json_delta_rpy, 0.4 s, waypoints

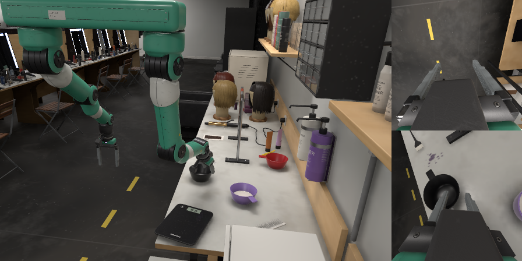R 410 -322 87, 64 -12 -76, -48 -83 -27, 42. L 420 200 59, 0 0 -100, 0 -100 0, 80. Base. Camera -935 -426 782, 93 12 -35, 14 -99 3

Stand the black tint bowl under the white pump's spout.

{"right": {"position": {"x": 25.0, "y": -4.2, "z": -50.0}}, "left": {"position": {"x": 0.3, "y": 0.0, "z": 0.2}}}
